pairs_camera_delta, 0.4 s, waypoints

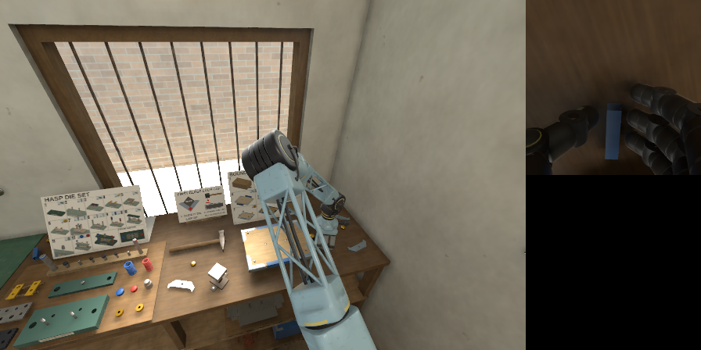R 297 334 1013, 0 84 54, -14 54 -83, 30, tips 0 -28 176, 30 26 178, 0 25 178, -30 26 178. Base. Head -12 33. Camera 870, 0 -83 -55

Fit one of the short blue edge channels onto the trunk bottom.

position x=+0 y=+8 z=+5 rotation rx=+0.1 ry=+0.0 rz=+0.0 grip=-5 thumb thumb_x=+0 thumb_y=+4 thumb_z=+0 index index_x=+0 index_y=-4 index_z=+0 middle middle_x=+0 middle_y=-3 middle_z=+0 ring ring_x=+0 ring_y=-3 ring_z=+0 | base forward=+0 left=+0 turn_left=+0.0
